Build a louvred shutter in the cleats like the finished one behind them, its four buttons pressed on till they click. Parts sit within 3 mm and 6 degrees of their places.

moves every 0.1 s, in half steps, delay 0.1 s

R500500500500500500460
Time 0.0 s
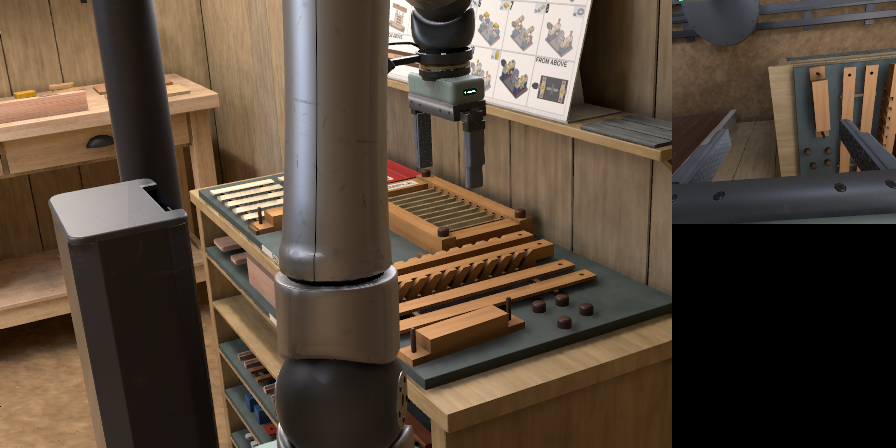C519 R532579521500600500458500591110e502503437

R501508506500500500460
R502520511500500500468
R503542524500498500500
R505564537
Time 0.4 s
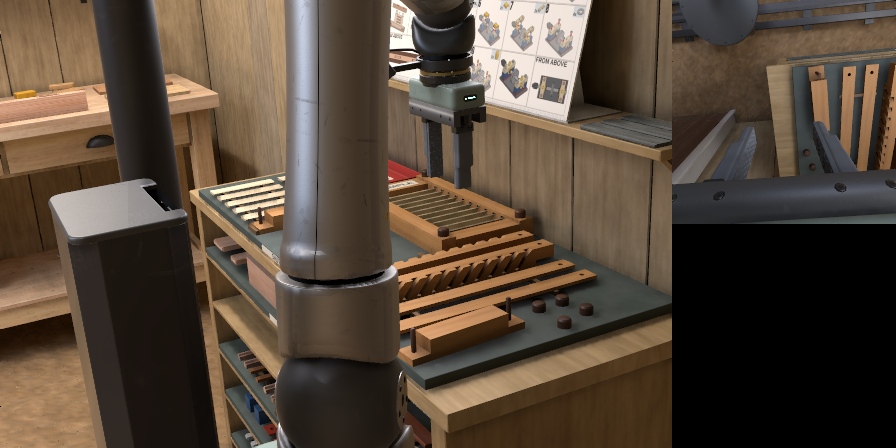C519 R532584524500600500457500590057e503504441

R506580545500498500500
R507586548500496500500
R506588549
R506588549503498499500
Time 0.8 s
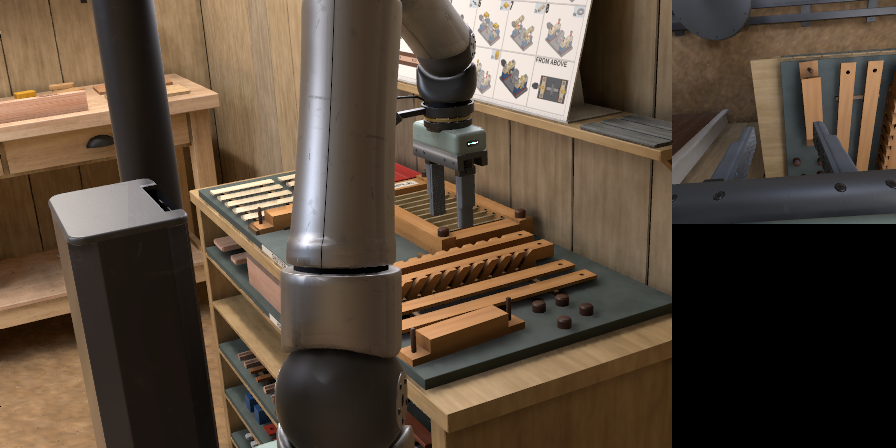C519 R534603534500600499455501589057e507510456

R507584548503496499500
R505580547
R505566539500498500500
R502546526
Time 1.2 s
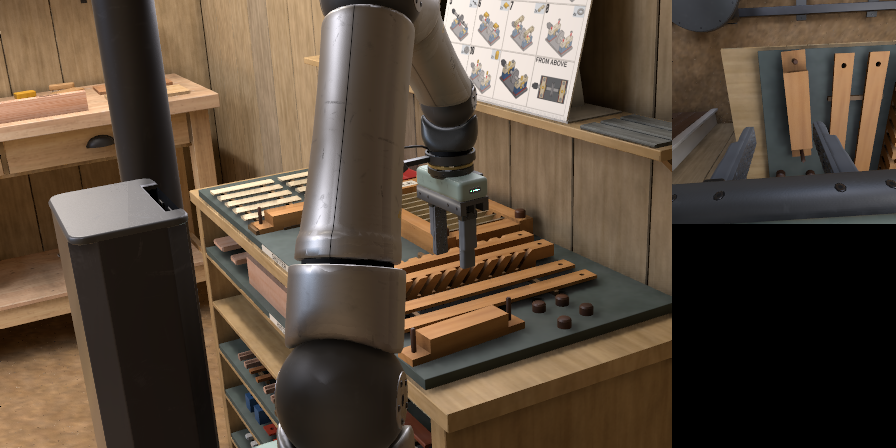C519 R535620544500600500453500589057e510517469

R501524513
hold
R500500500
hold
hold
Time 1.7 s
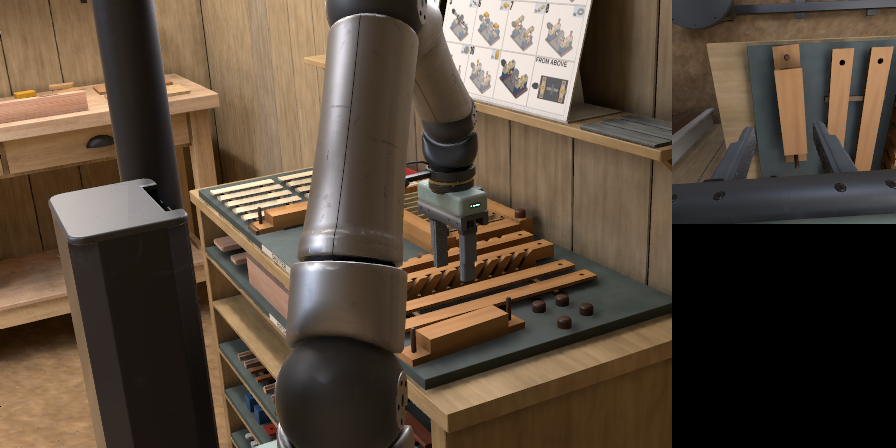C519 R535623546500600500453500588057e511519472

R502508501
R502524504
R501550510500498500500
R502576516
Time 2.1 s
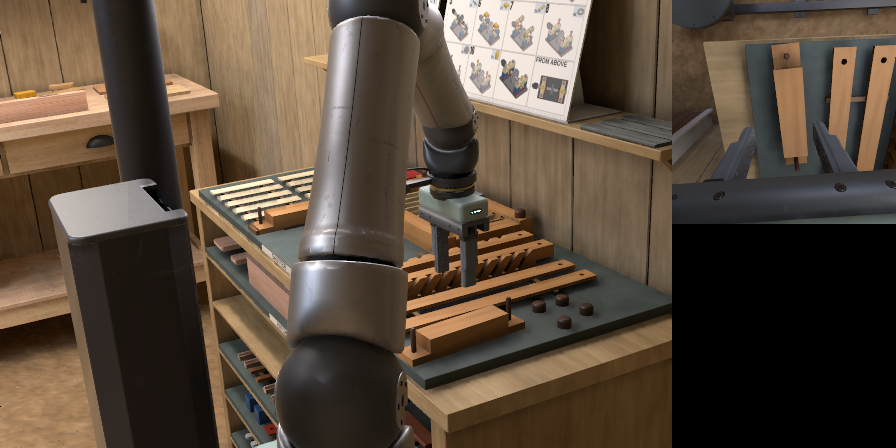C519 R536629547500600500453500588057e512522475

R502586516500498500500
R502584511
R501566506
R501548503
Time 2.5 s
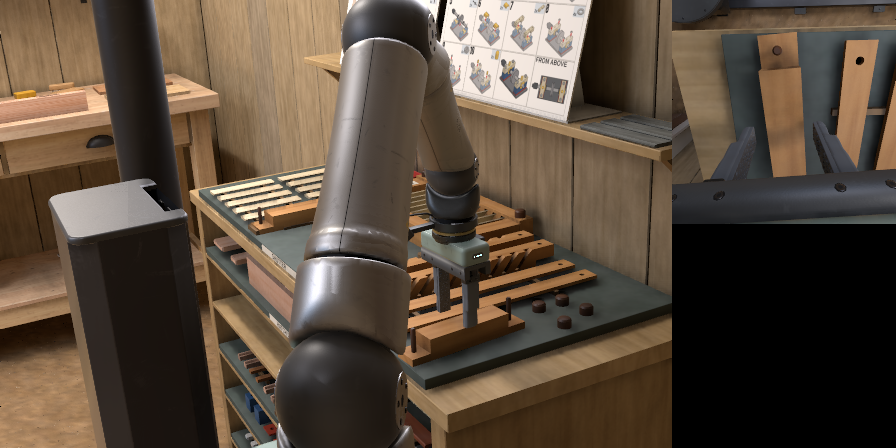C519 R536647549500600500452500588057e514530484

R500526500
R500510500
hold
hold
R500500500500500500460
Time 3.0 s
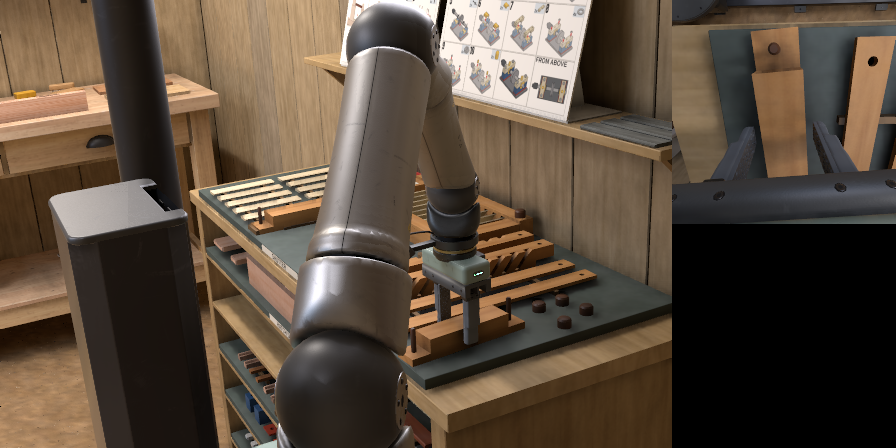C519 R536650549500600500452500588057e515532485

R500500500500500500460
R500500500500500500460
R500500500500500500490
R500496500500500500490
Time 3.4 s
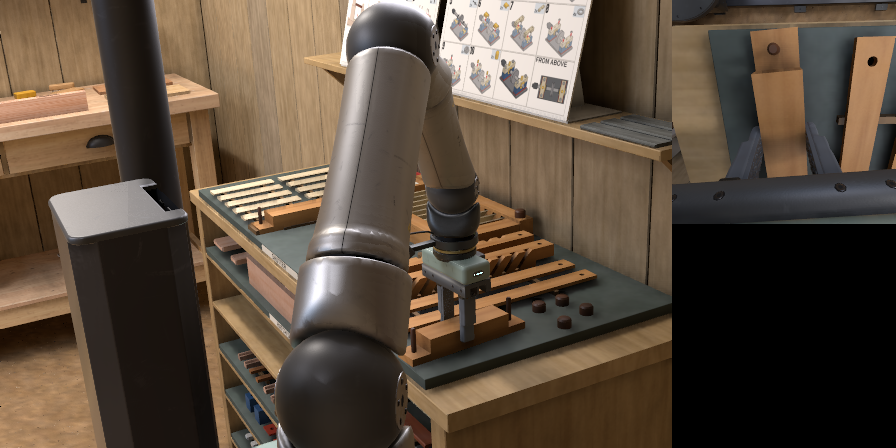C519 R536650549500600500452500588039e515532485

R500484500500500500490
R502468501
R509446504500504500500
R514434507500508500500
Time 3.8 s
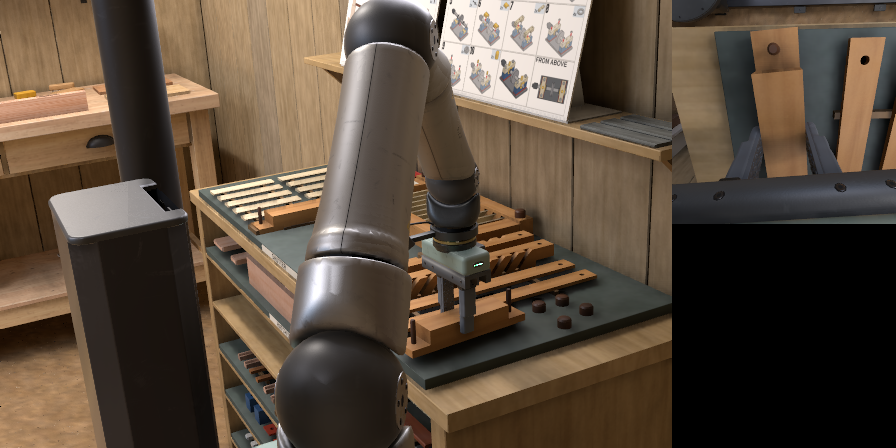C519 R537643550500600500453500588039e514529482

R513442506500508500500
R508464506500506500500
R505484503
R502496501500502500500
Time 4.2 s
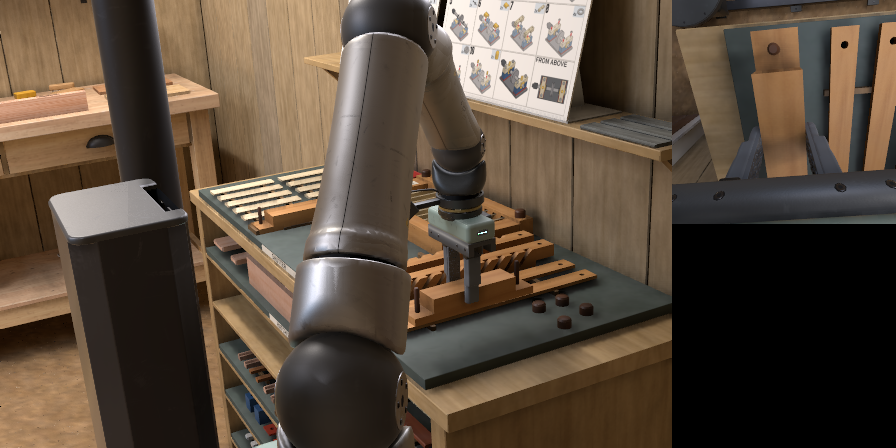C519 R539635551500600500457500590039e514526480

hold
R500500500
B500501500
B500505500
B500514500
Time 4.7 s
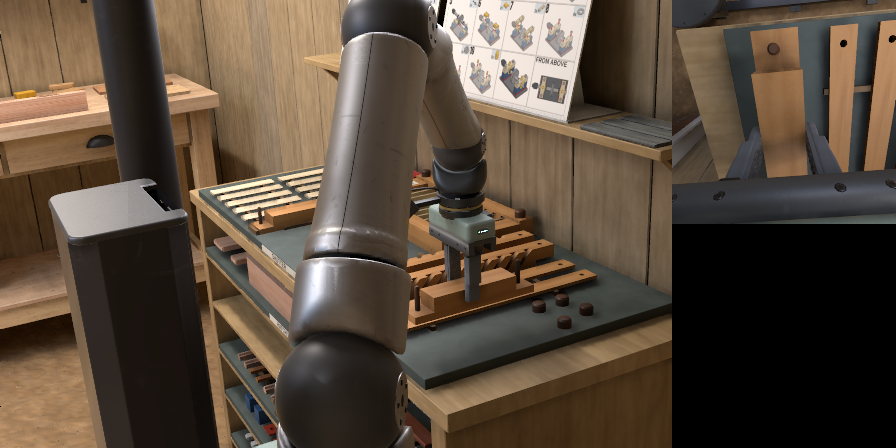C519 R539635551500600500458500591039e513526480

B500524500
B500533500
B500541500
B500548500
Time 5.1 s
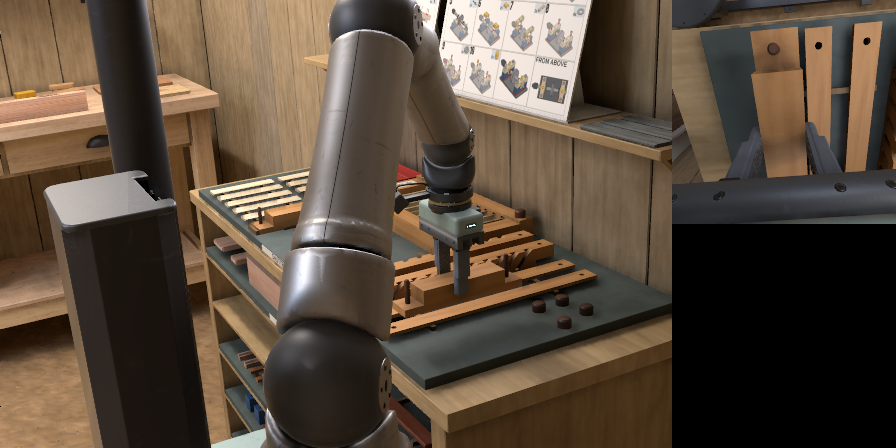C519 R534635562500600500458500591039e508526493

B500554500
B500559500
B500563500
B500566500
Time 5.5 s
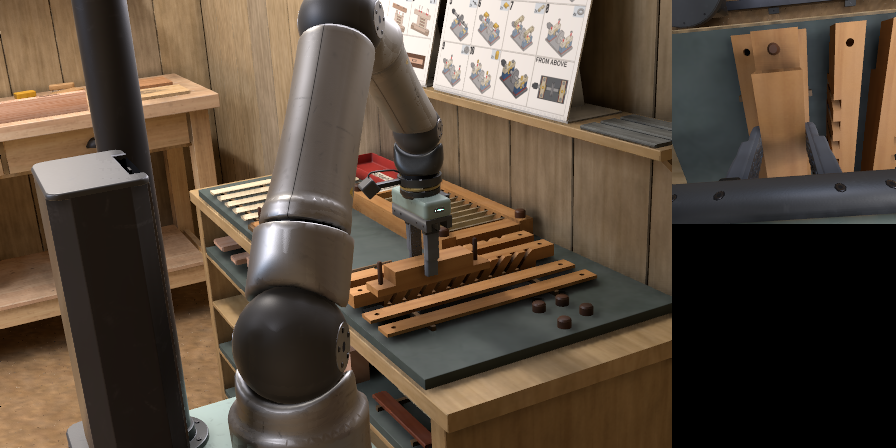C519 R524635584500600500458500591039e497526516

B500567500
B500567500
B500566500
B500563500
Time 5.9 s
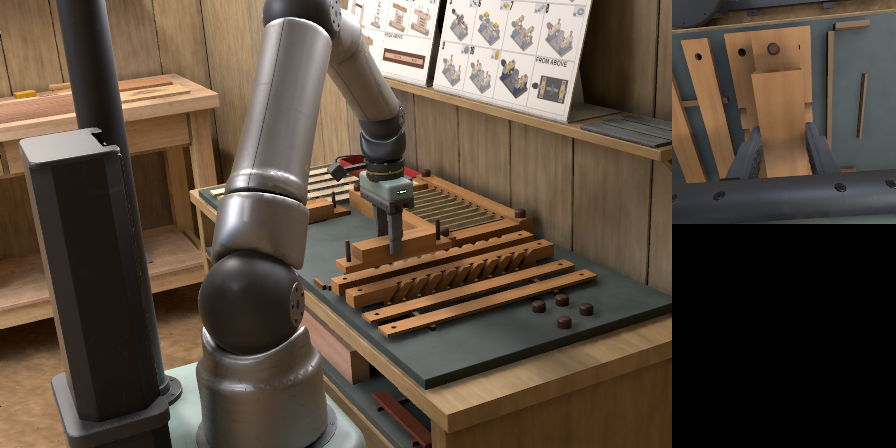C519 R511635611500600500458500591039e484526543

B500559500
B500554500
B500548500
B500541500
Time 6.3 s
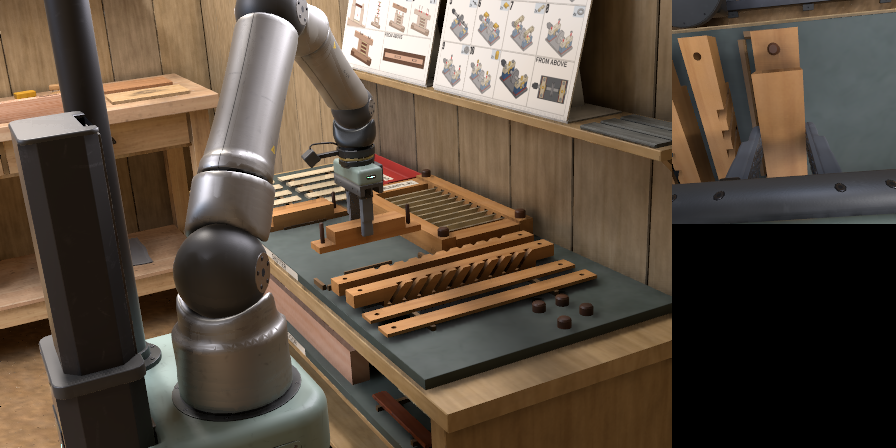C519 R500635635500600500458500591039e474526566

B500533500
B500525500
B500516500
hold
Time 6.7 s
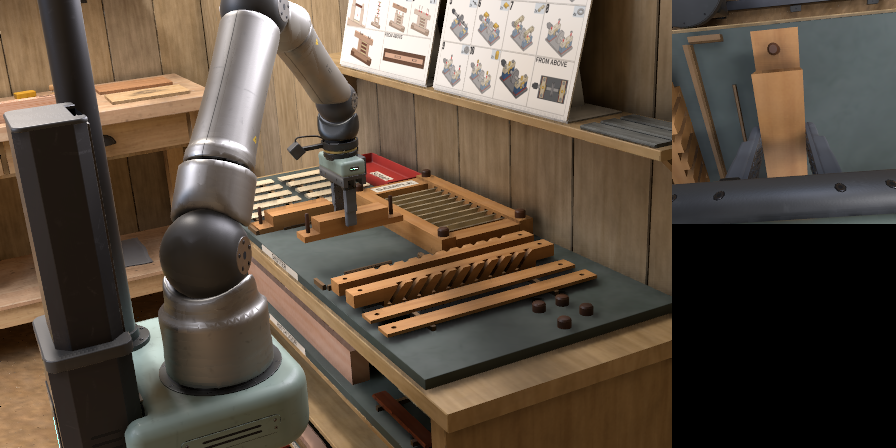C519 R494635647500600500458500591039e469526576

hold
hold
hold
hold
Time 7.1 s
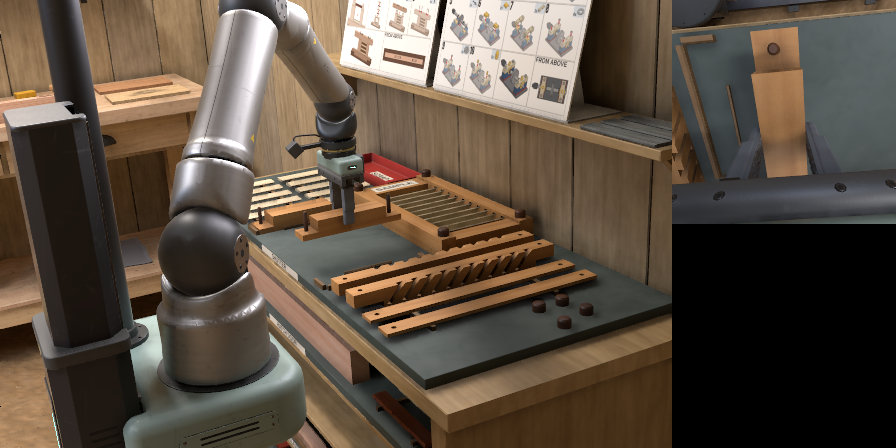C519 R494635647500600500458500591039e469526576

hold
R507500486
R516502465
R529504438
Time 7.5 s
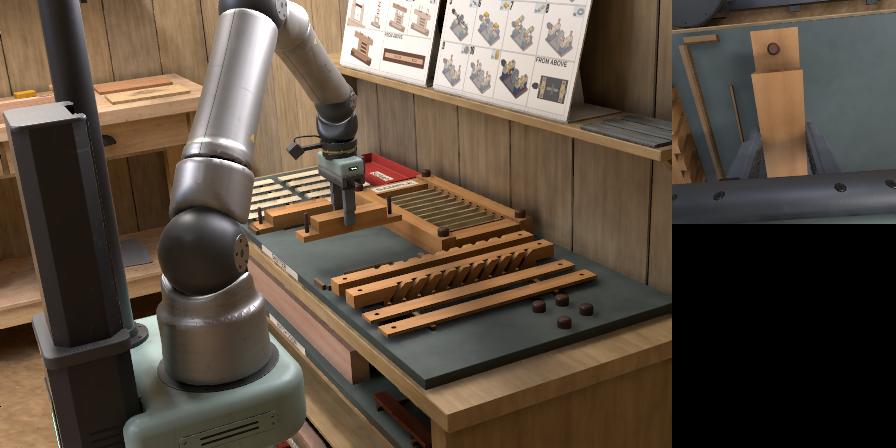C519 R496635644500600500458500591039e469525574

R540508418
R541526417
R534544431
R518548462
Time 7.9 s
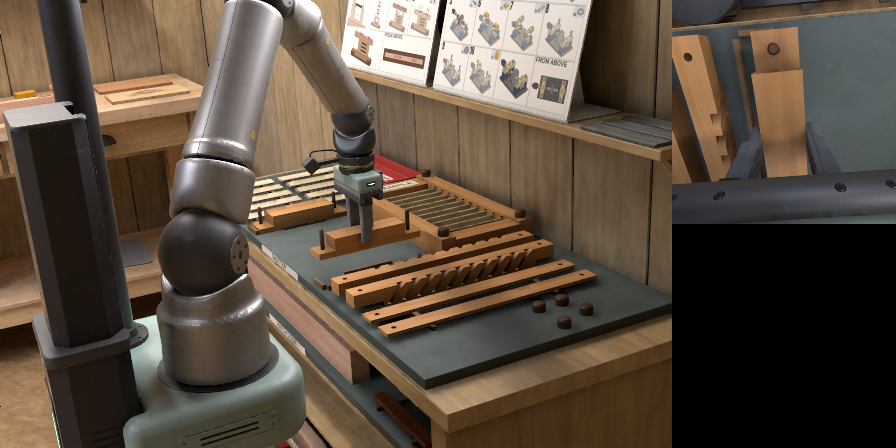C519 R504641627500600500458500591039e474521568

R506540487
R500522500
R500506500
hold
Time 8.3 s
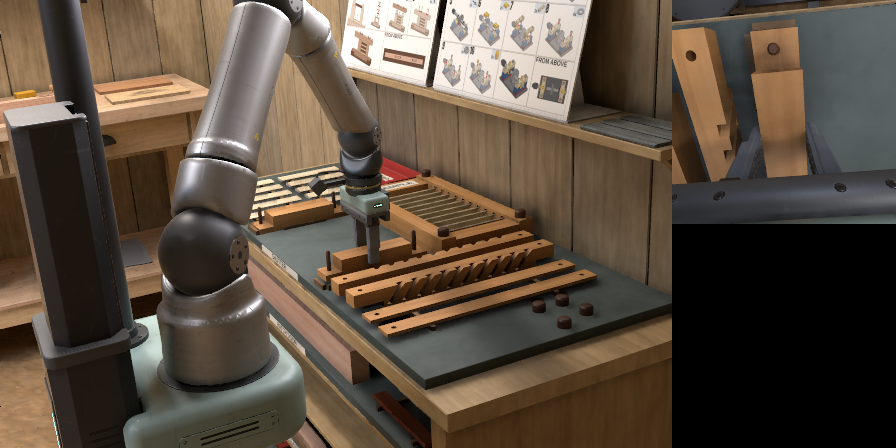C519 R504647625500600500458500591039e475523570

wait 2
R500504500
R500508500
R500510500
R500510500
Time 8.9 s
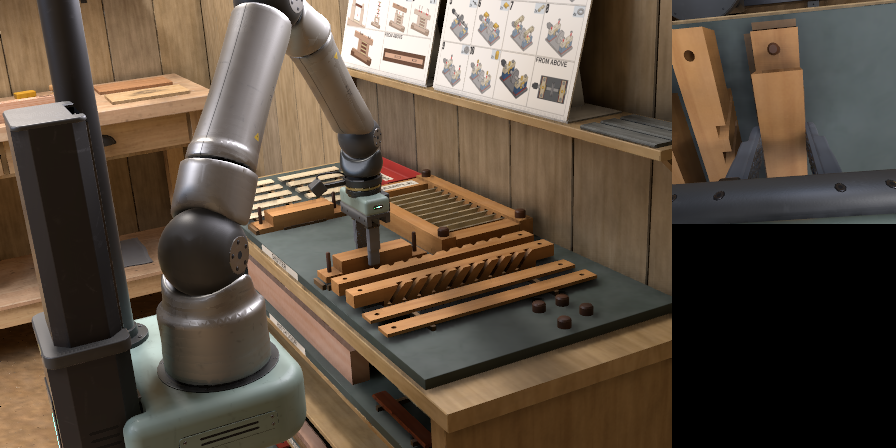C519 R504648625500600500458500591039e475523571

R500510500
R500510500
R500506500
R500502500
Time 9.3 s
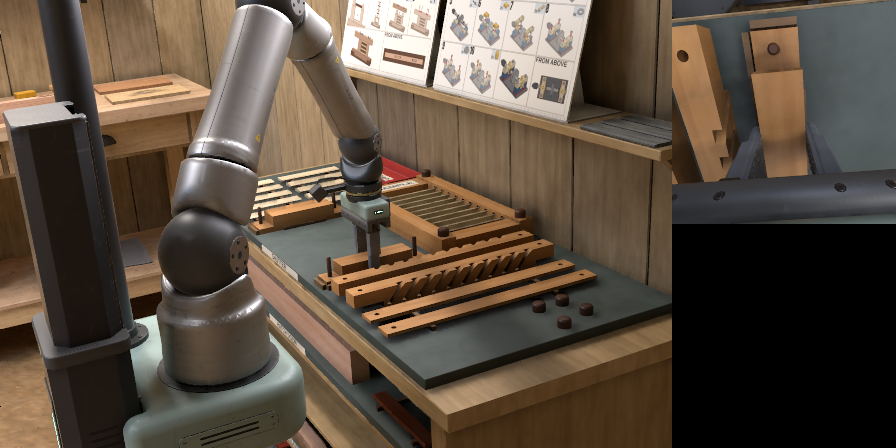C519 R504650625500600500458500591039e476524572

hold
hold
R500500500500502500510
R500500500500502500509
hold
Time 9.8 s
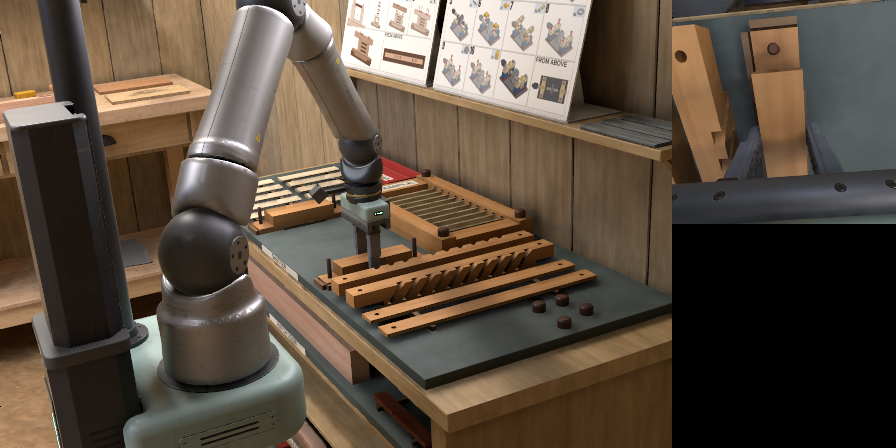C519 R504650625500600500458500591049e476524572

hold
R500496500
R500484500
R501464498
